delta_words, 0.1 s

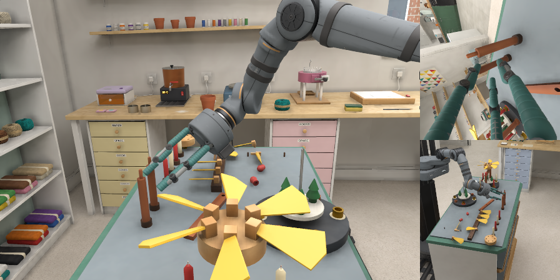R -130 322 652, -73 53 -43, 14 73 66, 47. Base. Camera 1256, -1 33 94, 100 4 0

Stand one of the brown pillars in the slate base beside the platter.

R left 3 down 2 near 2 tipaway 0 B500500500
